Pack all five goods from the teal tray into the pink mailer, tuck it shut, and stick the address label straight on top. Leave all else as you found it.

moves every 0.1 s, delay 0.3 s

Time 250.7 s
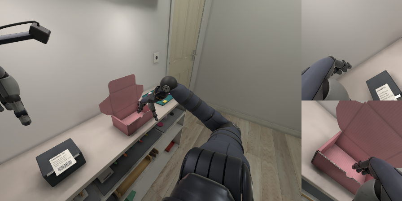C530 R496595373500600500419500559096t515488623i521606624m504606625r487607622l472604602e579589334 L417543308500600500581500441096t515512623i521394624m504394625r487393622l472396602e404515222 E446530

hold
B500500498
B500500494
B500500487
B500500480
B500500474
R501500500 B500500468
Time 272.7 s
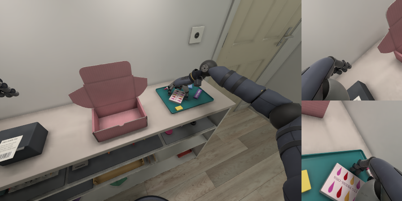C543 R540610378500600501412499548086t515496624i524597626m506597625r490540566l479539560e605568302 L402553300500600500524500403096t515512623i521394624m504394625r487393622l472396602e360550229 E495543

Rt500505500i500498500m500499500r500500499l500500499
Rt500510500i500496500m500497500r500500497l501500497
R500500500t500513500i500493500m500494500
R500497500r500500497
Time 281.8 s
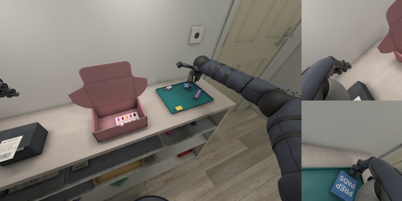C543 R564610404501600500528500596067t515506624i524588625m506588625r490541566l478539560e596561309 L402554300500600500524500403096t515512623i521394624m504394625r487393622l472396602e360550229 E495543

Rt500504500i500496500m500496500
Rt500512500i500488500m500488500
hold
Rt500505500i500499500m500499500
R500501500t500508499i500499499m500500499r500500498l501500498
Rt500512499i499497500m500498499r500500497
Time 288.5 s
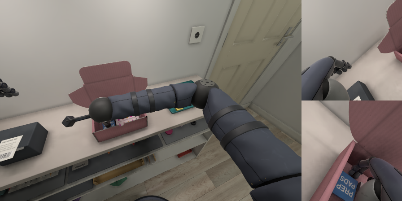C543 R453610328501600501464500593062t515508624i524585625m506585625r490541563l479539558e542559319 L402553300500600500524500403096t515512623i521394624m504394625r487393622l472396602e361550229 E495543

R505446499e504470500
R511449500t500504500i500496500m500496500e510471500
R527466507t500505500i500495500m500495500e527483502
R543484513t500505500i500495500e544495503
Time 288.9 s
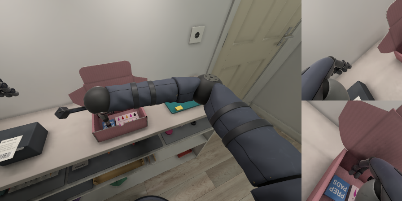C543 R454597327500600501464499593062t515508624i524585625m506585625r490541565l478539559e542555319 L402553300500600500524500403096t515512623i521394624m504394625r487393622l472396602e361550229 E495543

R552495516499500500500t500504500i500495500m500495500e552501501
R553499516t500504500i500495500m500495500
R552502516t500504500i500495500m500495500
R552502516t500504500i500495500m500495500
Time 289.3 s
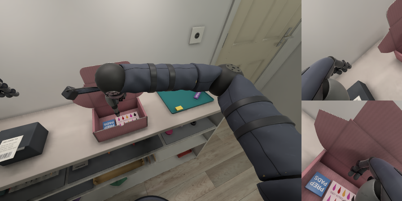C543 R467585331500600501464499593053t515513624i524580625m506581625r490541566l478539559e553547320 L402554300500600500524500403096t515512623i521394624m504394625r487393622l472396602e361550229 E495543

R553502516t500504500i500495500m500495500
R552502517500499500500t500504500i500495500m500495500e552503482
R550502521t500504500i500495500m500495500
R547502527t500504500i500495500m500495500
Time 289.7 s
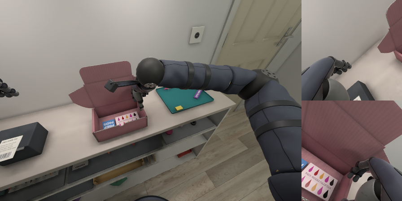C543 R490585338500600500463500593042t515517624i524574625m506575625r490541566l478539559e576550317 L402553300500600500524500403096t515512623i521394624m504394625r487393622l472396602e361550229 E495543

R539503536t500504500i500495500m500495500
R531504543t500505500i500495500m500495500
R523504548t500505500i500495500m500495500
R518504552500499500500t500505500i500495500m500495500
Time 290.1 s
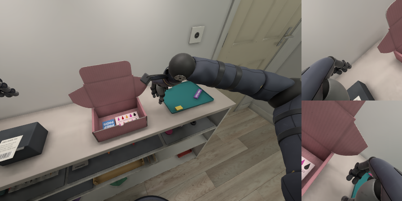C543 R511586348500600501463499593032t515522624i524568625m506568625r490541566l478539559e596552309 L402553300500600500524500403096t515512623i521394624m504394625r487393622l472396602e360550229 E495543

R516505553t500505500i500495500m500495500e491503506
R515506552t499505500i500494500m500495500e488501508
R514507552t499505500i500494500m500495500e484501510
R514510552t500505500i500494500m501495500
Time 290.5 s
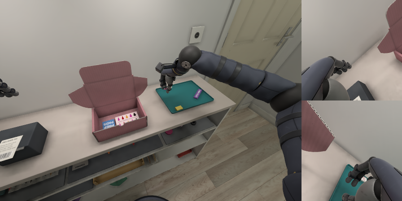C543 R520588369500600500462500592020t516527625i524562626m506562625r490541566l478539559e600555307 L402553300500600500524500403096t515512623i521394624m504394625r487393622l472396602e361550229 E495543

R514515551t500505500i500494500m501495500
R513518545t500505500i500495500m500495500
R508513527t500505500m500495500
R502504510t500505500
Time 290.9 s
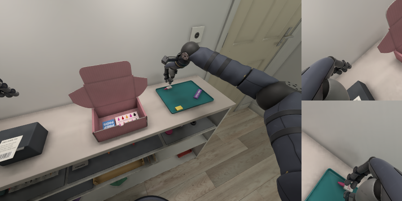C543 R527592391500600499462501592008t515533625i524555626m506556625r490541566l478539559e593556311 L402553300500600500524500403096t515512623i521394624m504394625r487393622l472396602e361550229 E495543

Rt500506500
Rt500502499i499499499
Rt500506498i499497499m499497499r500500499l501500499
Rt501509497i499495498m499495498r500500497l501501498
